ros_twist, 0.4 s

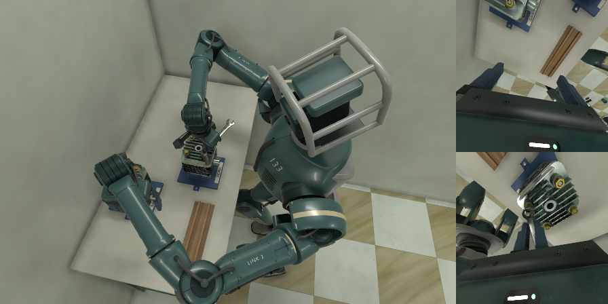R 314 -108 223, -14 -16 -98, 75 -66 0, 12. L 510 132 277, 1 0 -100, -100 1 -1, 110. Base. Camera 271 432 1016, -3 -54 -84, -100 3 1

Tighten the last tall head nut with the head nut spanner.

right_twist: {linear: {x: -0.001, y: 0.002, z: -0.013}, angular: {x: -0.01, y: 0.00, z: 0.02}}
right_gripper: {position: 0.000}
left_twist: {linear: {x: 0.000, y: 0.000, z: 0.000}, angular: {x: 0.00, y: 0.00, z: 0.00}}
left_gripper: {position: 0.110}
cmd_vel: {linear: {x: 0.000, y: 0.000}, angular: {z: 0.000}}
